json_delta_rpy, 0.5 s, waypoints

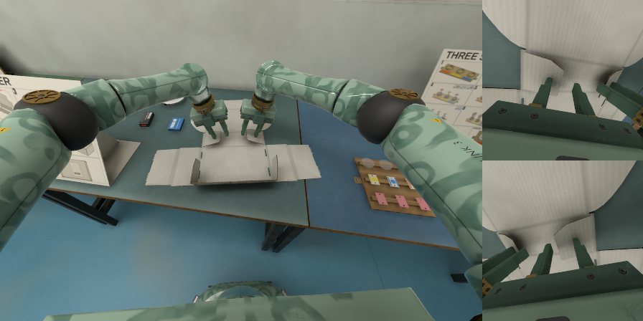R 638 -64 37, 0 24 -97, -2 -97 -24, 40. L 636 47 39, 0 -26 -96, -2 -96 26, 40. Base. Camera 182 -4 468, 60 -4 -80, -6 -100 0

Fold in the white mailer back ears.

{"right": {"position": {"x": -0.2, "y": 3.9, "z": -9.5}, "rotation": {"roll": 0.1, "pitch": -0.2, "yaw": 0.0}}, "left": {"position": {"x": 0.7, "y": -4.5, "z": -8.7}, "rotation": {"roll": -0.1, "pitch": -0.2, "yaw": 0.1}}, "base": {"forward": 0.1, "left": 0.0, "turn_left": 0.0}}
